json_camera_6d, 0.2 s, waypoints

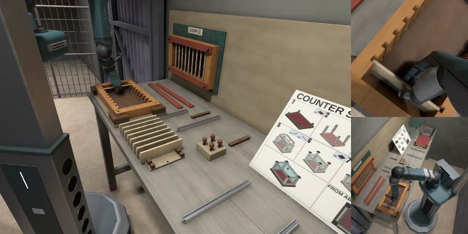R -349 -178 1197, -24 28 93, 41 90 -16, 18, tips 15 31 125, 21 64 125, 4 63 126. Base. Camera 482, 3 -87 -49
{"arm": {"position": [-0.349, -0.178, 1.197], "rotation": [0.879, -0.349, 0.325, 0.415, 0.896, -0.160], "gripper": 0.018, "thumb": [0.015, 0.031, 0.125], "index": [0.021, 0.064, 0.125], "middle": [0.004, 0.063, 0.126]}, "base": [0.000, 0.000, 0.000]}

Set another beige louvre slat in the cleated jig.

{"arm": {"position": [-0.348, -0.179, 1.196], "rotation": [0.879, -0.348, 0.325, 0.414, 0.896, -0.159], "gripper": 0.019, "thumb": [0.015, 0.029, 0.125], "index": [0.021, 0.063, 0.125], "middle": [0.004, 0.064, 0.126]}, "base": [0.000, 0.000, 0.000]}
